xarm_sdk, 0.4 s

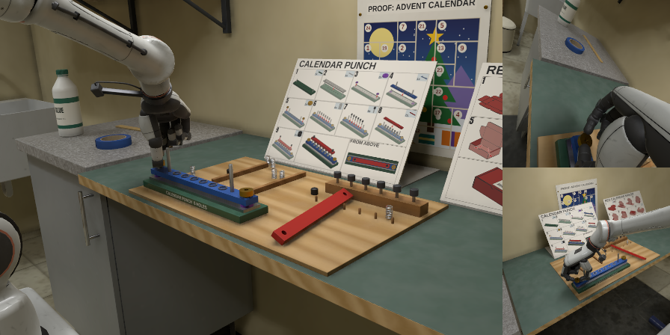R 530 243 918, 3 2 -100, 62 78 3, 8, tips 23 44 155, 27 85 157, 9 62 100, -14 58 88, -31 58 80. Base. Camera -57 -750 1229, 63 72 -28, 74 -67 -5
arm.set_servo_cartesian([529.9, 243.4, 918.3, 178.0, 0.3, 141.7])
arm.set_gripper_position(53)
arm.move_thumb(23.1, 44.1, 155.0)
arm.move_index(27.1, 85.3, 156.9)
arm.move_middle(9.3, 62.4, 99.7)
arm.move_ring(-14.0, 58.0, 88.5)
arm.move_little(-30.9, 58.1, 79.7)
base.move(0.0, 0.0, 0.0)

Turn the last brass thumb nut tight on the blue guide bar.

arm.set_servo_cartesian([529.9, 242.7, 917.5, 178.1, 0.3, 141.7])
arm.set_gripper_position(97)
arm.move_thumb(22.2, 39.7, 154.8)
arm.move_index(26.7, 89.9, 156.6)
arm.move_middle(9.3, 62.4, 99.0)
arm.move_ring(-14.0, 58.0, 88.6)
arm.move_little(-30.5, 58.2, 79.7)
base.move(0.1, -0.1, 0.0)
